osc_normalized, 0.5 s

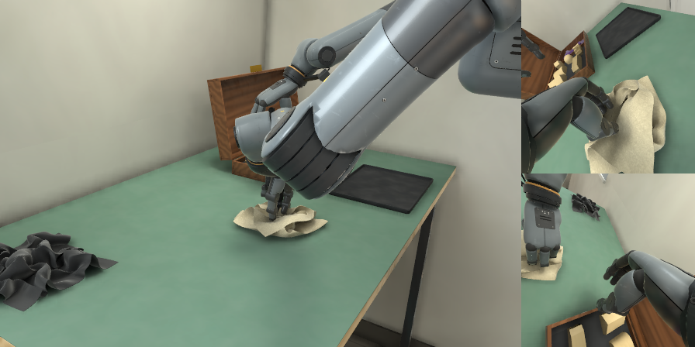R 585 -218 933, 0 0 -100, 67 74 -1, 40, tips 17 19 124, 26 75 125, 6 75 125, -13 40 67. L 473 -60 804, -1 4 -100, -12 99 4, 28, tips 17 -24 124, 25 -69 125, 6 -69 125, -13 -40 66. Base. Camera 42 745 1224, 48 -81 -34, -85 -52 4

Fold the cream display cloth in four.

[0.000, 0.000, 0.000, 0.000, 0.000, 0.000, 0.17, 0.000, 0.000, 0.000, 0.000, 0.000, 0.000, 0.000, 0.000, 0.000, 0.000, 0.000, 0.000, -0.002, 0.004, -0.022, 0.000, 0.000, 0.000, 0.42, 0.000, 0.000, 0.000, 0.000, 0.000, 0.000, 0.000, 0.000, 0.000, 0.000, 0.000, 0.000, 0.000, 0.000, 0.000]
